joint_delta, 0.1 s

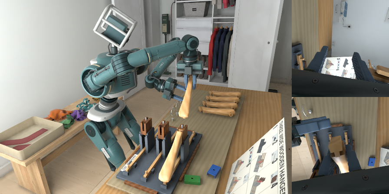R joints 120 21 -102 68 -61 96 -50, 530 -108 288, 1 9 -100, 99 11 2, 24. L joints 114 -2 -113 111 40 -97 24, 492 -47 208, 96 7 -29, 29 -14 95, 54. Torso joints 346. Base. Camera 837 -1083 678, -45 80 -40, 88 47 -6

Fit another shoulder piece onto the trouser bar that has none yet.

R529555481497505534449476 L445572532485534489594500 B500500500
